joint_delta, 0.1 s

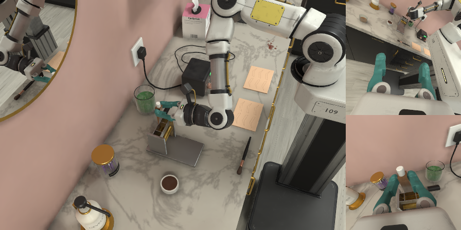R joints 102 78 49 124 10 -99 135, 255 -576 207, -1 -98 -21, -100 1 0, 18. L joints 21 30 5 118 -128 -81 -133, 368 107 315, -19 -89 -41, -96 7 29, 72. Torso joints 878. Camera 776 -272 938, -55 -28 -79, -39 92 -6

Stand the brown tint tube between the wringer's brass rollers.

R488519486485490495507482
